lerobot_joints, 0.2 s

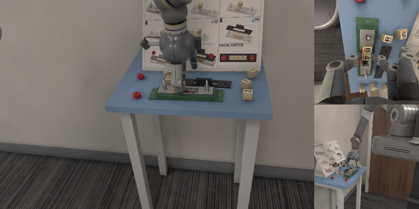R joints 39 61 15 104 -39 15 -13, 549 -215 51, 14 3 -99, 97 21 14, 20, tips 0 -24 175, 30 103 174, 0 20 178, -30 95 176. Torso joints 921. Base. Camera -114 -489 477, 72 40 -57, 42 -90 -11
{"j1.pos": 38.8, "j2.pos": 60.8, "j3.pos": 14.8, "j4.pos": 104.0, "j5.pos": -39.2, "j6.pos": 14.5, "j7.pos": -13.3, "grip.pos": 13, "thumb_x.pos": 0.0, "thumb_y.pos": -23.6, "thumb_z.pos": 175.2, "index_x.pos": 30.3, "index_y.pos": 102.6, "index_z.pos": 173.7, "middle_x.pos": 0.0, "middle_y.pos": 20.1, "middle_z.pos": 178.0, "ring_x.pos": -30.3, "ring_y.pos": 95.5, "ring_z.pos": 175.7, "t1.pos": 921.0, "forward.pos": 0.0, "left.pos": 0.0, "turn_left.pos": 0.0}

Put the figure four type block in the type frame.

{"j1.pos": 37.9, "j2.pos": 62.1, "j3.pos": 15.3, "j4.pos": 100.6, "j5.pos": -39.7, "j6.pos": 20.9, "j7.pos": -15.4, "grip.pos": 4, "thumb_x.pos": 0.0, "thumb_y.pos": -13.1, "thumb_z.pos": 171.5, "index_x.pos": 30.3, "index_y.pos": 107.5, "index_z.pos": 170.3, "middle_x.pos": 0.0, "middle_y.pos": 2.2, "middle_z.pos": 171.1, "ring_x.pos": -30.3, "ring_y.pos": 95.1, "ring_z.pos": 175.9, "t1.pos": 921.0, "forward.pos": 0.1, "left.pos": 0.0, "turn_left.pos": 0.0}
